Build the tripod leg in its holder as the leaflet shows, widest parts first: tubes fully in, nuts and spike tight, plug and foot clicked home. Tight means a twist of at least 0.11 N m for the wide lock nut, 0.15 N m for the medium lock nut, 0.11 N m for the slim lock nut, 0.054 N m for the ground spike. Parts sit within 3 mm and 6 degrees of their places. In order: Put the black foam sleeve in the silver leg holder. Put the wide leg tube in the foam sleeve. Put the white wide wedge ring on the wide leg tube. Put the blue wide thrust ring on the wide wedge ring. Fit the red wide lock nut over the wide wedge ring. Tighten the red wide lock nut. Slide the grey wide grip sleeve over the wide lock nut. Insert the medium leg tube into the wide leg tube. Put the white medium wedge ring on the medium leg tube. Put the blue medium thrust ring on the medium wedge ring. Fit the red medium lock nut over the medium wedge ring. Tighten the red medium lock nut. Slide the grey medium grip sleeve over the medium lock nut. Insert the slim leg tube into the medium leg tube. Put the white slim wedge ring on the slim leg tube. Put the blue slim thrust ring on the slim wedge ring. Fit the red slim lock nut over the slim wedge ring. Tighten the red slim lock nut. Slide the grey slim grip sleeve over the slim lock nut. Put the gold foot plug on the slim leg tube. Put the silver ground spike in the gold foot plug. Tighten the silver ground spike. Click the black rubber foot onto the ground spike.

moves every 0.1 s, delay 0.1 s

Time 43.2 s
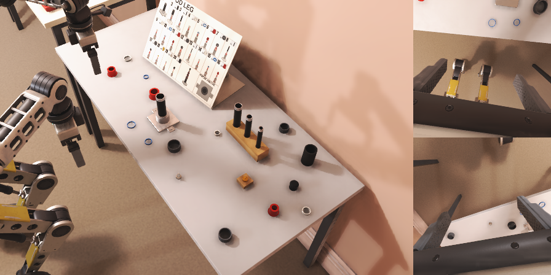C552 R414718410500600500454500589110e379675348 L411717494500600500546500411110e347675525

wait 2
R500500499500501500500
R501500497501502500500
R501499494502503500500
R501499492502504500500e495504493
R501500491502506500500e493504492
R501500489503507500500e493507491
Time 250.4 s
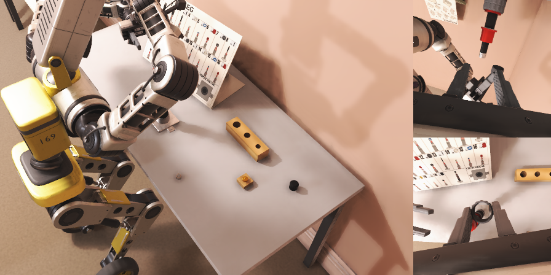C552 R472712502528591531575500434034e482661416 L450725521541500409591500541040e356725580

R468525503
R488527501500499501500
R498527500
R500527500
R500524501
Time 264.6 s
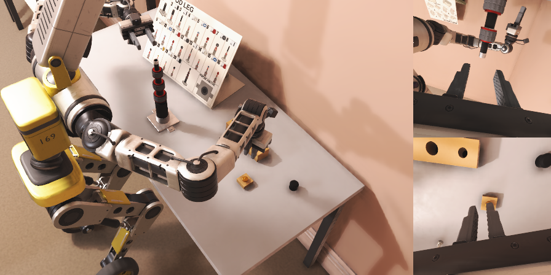C552 R533772440503600505583500444016e495704377 L450725521541500409591500541040e356725580

R495540485496498502500
R497526495
R499512499
R500503500500500500500
hold
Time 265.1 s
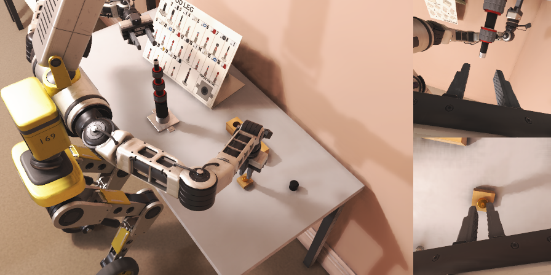C552 R531787434500600500584500446016e495711375 L450725521541500409591500541040e356725580

hold
R500508500
R501515500
R501513500
R500505500500500500484
hold
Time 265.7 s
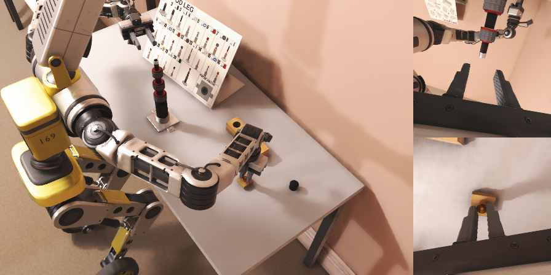C552 R532791434500600500584500446016e495712376 L451725521541500409591500541040e356725580

hold
hold
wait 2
R500498500
R500490500
R500479501
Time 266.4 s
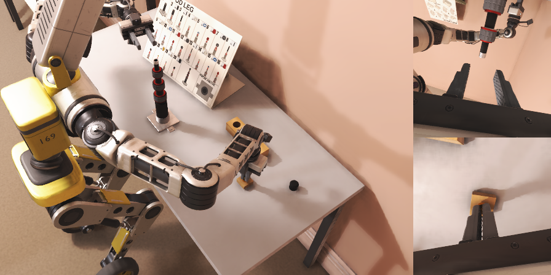C552 R531791434500600500584500446004e495712376 L450725521541500409591500541040e356725580

R498462503
R495447505
R490441509e497485499
R485442514e499482503
R479444520
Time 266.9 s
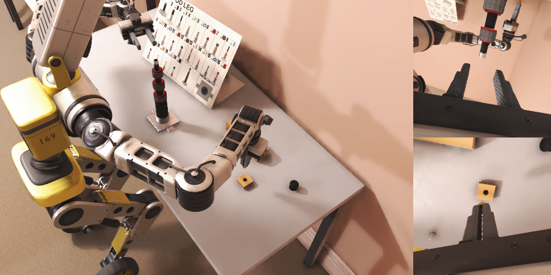C552 R530772435500600500584500446004e493707374 L450725521541500409591500541040e356725580

R475448525
R471452528
R468456531
R465459533e504472524
R463462535e503470528
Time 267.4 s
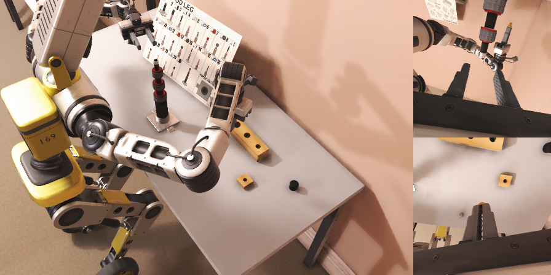C552 R515741449501600500584499446004e495696381 L450725521541500409591500541040e356725580

R462465536e502471531
R461468538e500471534
R460471539e497471537
R459473539e494472539
R459475540e491474541
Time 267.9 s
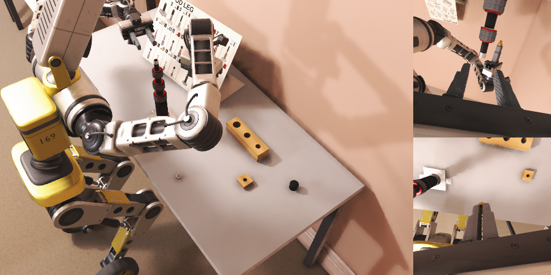C552 R494723469500600500584499446004e495680399 L450725521541500409591500541040e356725580

R458478541e488475543
R457481542e485477545
R457485541e482480545
R459493539
R463502535
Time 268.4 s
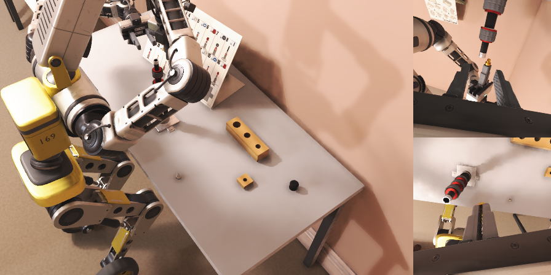C552 R473712489500600499584499446004e488667423 L450725521541500409591499541040e356725580

R476512523
R489518511
R498514502
R500506500
hold
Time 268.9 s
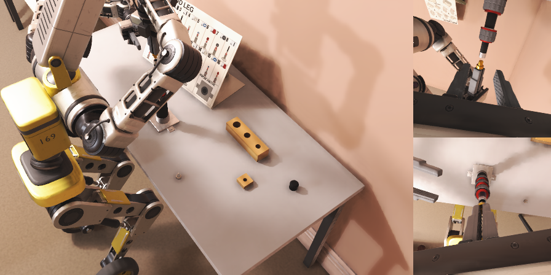C552 R459716502500600500584500446004e484666435 L451725521541500409591500541040e356725580

hold
R500502499
R500505499
R500507500
R500507500
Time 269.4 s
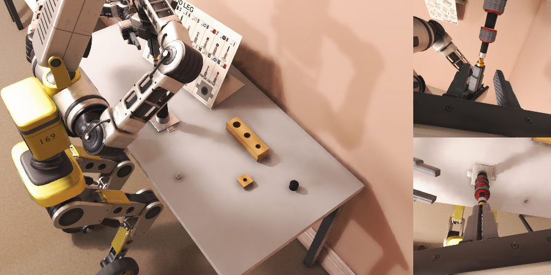C552 R459718502500600500584500446004e484666434 L450725521541500409591500541040e356725580

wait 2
R500502500
hold
R500503500
R501507500
R501512500
R500515500
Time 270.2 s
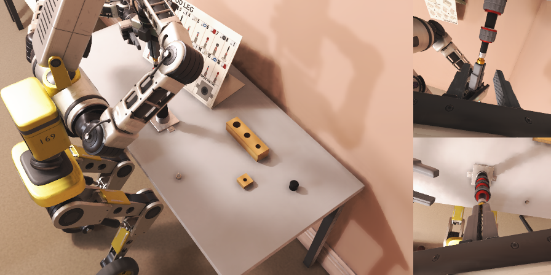C552 R459720502500600500584500446004e485667435 L450725521541500409591499541040e356725580

R500517499
R501515499
R501512499
R501508500
R500504500
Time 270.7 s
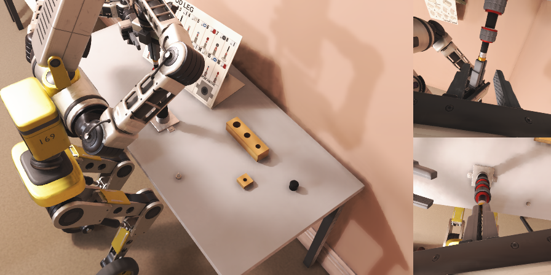C552 R459722502500600501584500446004e486667434 L450725521541500409591499541040e356725580

R500499499
R500496499
R500495500
R500496500
hold
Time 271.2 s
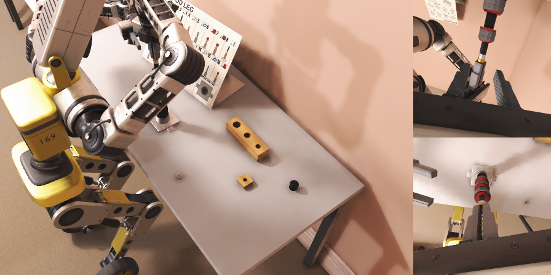C552 R459721502500600500584500446004e485667435 L450725521541500409591500541040e356725580

hold
hold
R500504500
R500507500500500500511
R500506500
hold
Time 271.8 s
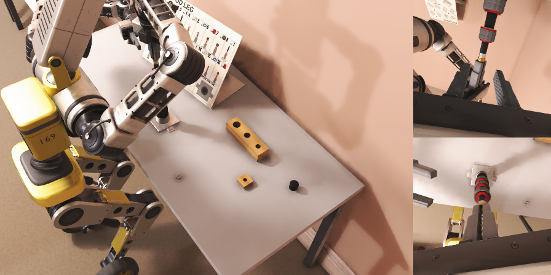C552 R459722502500600500584500446009e486667435 L450725521541500409591500541040e356725580

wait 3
R500501500
R500494500e496496499
R501486499500499500500e495494497
R507483495500494500500
R516486489501487500500
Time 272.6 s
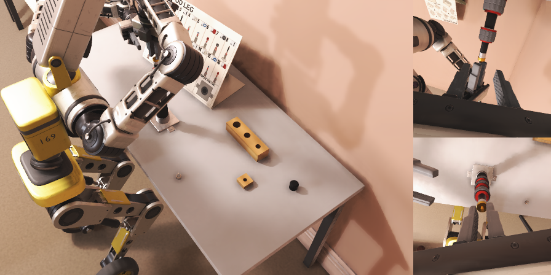C552 R459719502500600500584500446015e485666434 L450725521541500409591500541040e356725580

R528496476501478499500
R537508464502470499500
R536520456502464500500
R531527453502461500522e522534447
R523532451502459500500e515536445
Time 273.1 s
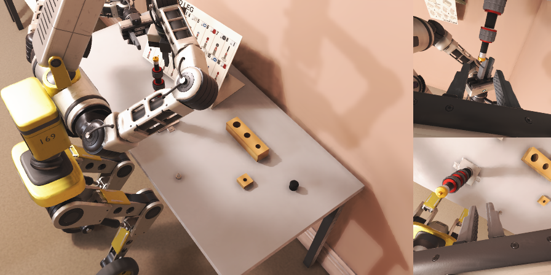C552 R474720487500600503599500489015e495675417 L451725521541500409591500541040e356725580

R515536450502457500500e509538445
R508540451502456501500
R502543453502455502500
R497546455502455502500
R494548458502456502500
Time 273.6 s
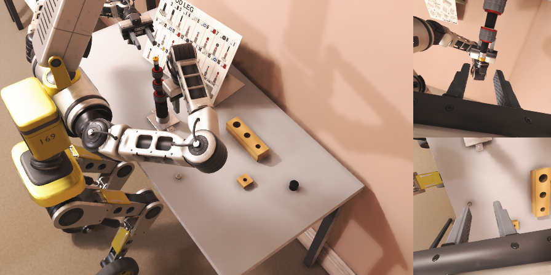C552 R482740461495600506577500564037e499697387 L450725521541500409591500541040e356725580

R491551463501457502500
R490554468500459502500
R490558475500461502500
R492559481500464502500e493515491
R495552488500472502500e500509500
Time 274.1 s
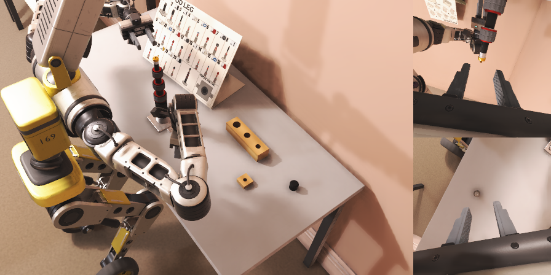C552 R477769442487599501509500600037e490714369 L450725521541500409591500541040e356725580

R497540495500482501500
R499523498500491500500
R500509500
hold
hold
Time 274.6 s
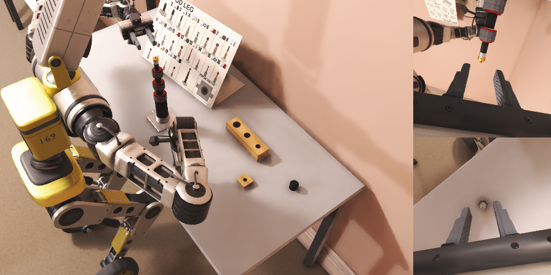C552 R476787438485599497478500598037e491717370 L450725521541500409591500541040e356725580

hold
R500508500 L504500490
R500517499 L509500480
R500521499 L512500474
R500519500 L513500472
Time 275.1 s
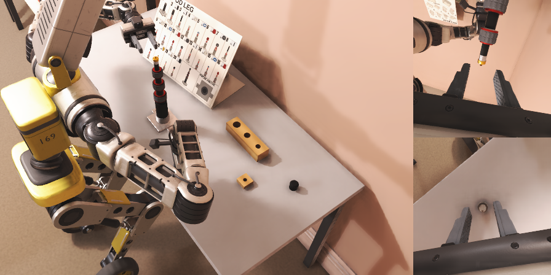C552 R476792438485599497479500598037e492718371 L453725516541500409591500541040e359726581

R500512501 L513500471
R500505500500500500463 L513500472
L511500474
L510500478e519499500
L506500487
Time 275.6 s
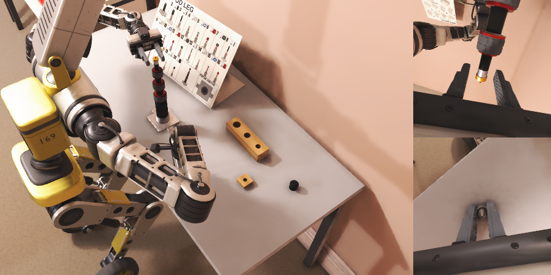C552 R476797438485599497479500598017e493720372 L460725501541500409591500541040e371728581

R500497501 L502500495500500500460
R500483501
R500466502 L500500500
R499451505
R498443509
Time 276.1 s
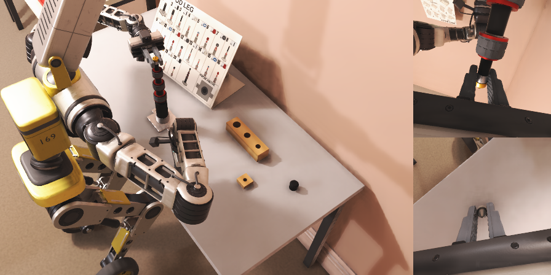C552 R476789439486599497479500598017e492718371 L461725498541500409591500541017e374728581

R496440514e508478511
R494441518
R493442524
R492444529
R491447534
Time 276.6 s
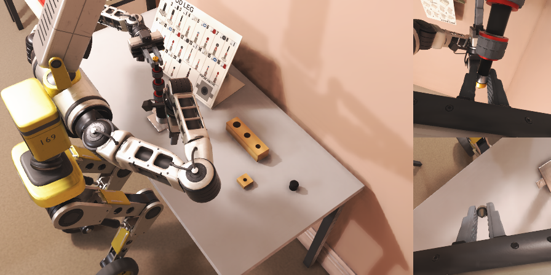C552 R473754449486599497479500598017e496707378 L461725498541500409591500541017e374728581

R490450537
R489453541e507465548
R489455544e502465550
R488458547e497468551
R487461548e492472551
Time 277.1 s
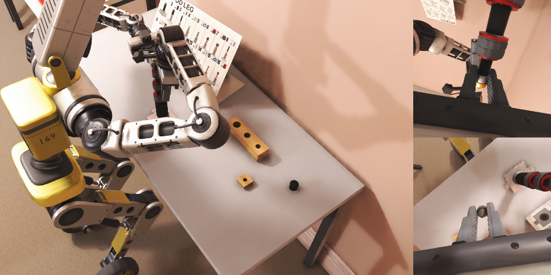C552 R468728470485599496479500598017e501689403 L461725498541500409591500541017e374727581

R486465550e488475552
R486470552e485479552
R487480549e484485548
R489491543e485492540
R493505527
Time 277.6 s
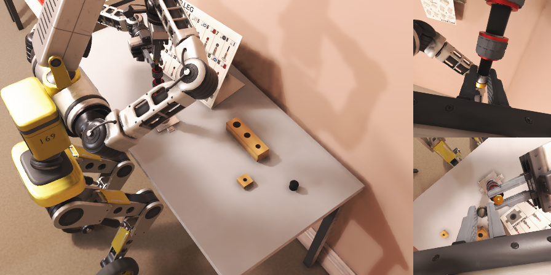C552 R460713497485599496479501598017e494677431 L461725498541500409591500541017e374728581

R497514513
R500513504
hold
hold
hold
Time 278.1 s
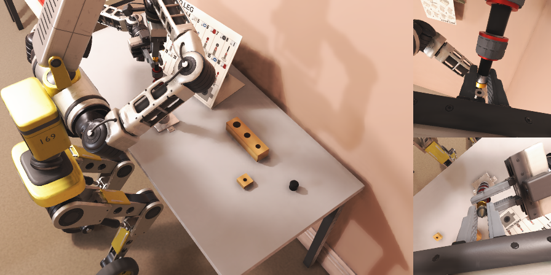C552 R459717502485599497479500598017e492678438 L461725498541500409591499541017e374728581

R500504499
R500507498
R500508499
R500507500500500500510
R500505500500500500509
hold
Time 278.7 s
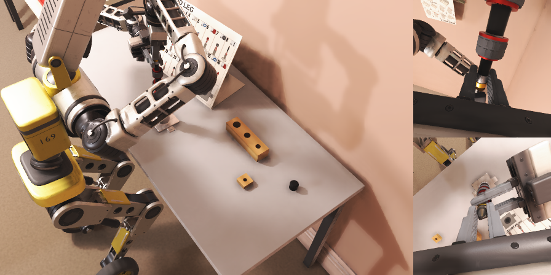C552 R459720502485599497479500598019e493679438 L461725498541500409591500541017e374728581

hold
R500500500500498500500
R501500500500488499500
R501500499501476498500
R501500499502463497500e499503508
